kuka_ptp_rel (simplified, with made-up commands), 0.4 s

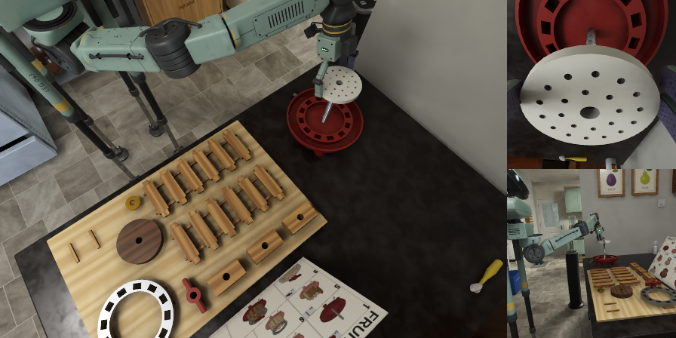R joints -20 108 -90 48 -90 96 -119, 758 466 967, 26 2 -97, -9 100 -1, 116. Torso joints 589. Base. Camera 999 -46 1551, -30 28 -91, 67 74 0

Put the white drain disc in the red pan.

PTP_REL {A1 2.53, A2 -1.92, A3 -0.71, A4 5.74, A5 -1.12, A6 -3.09, A7 2.89}
GRIP(106.4)
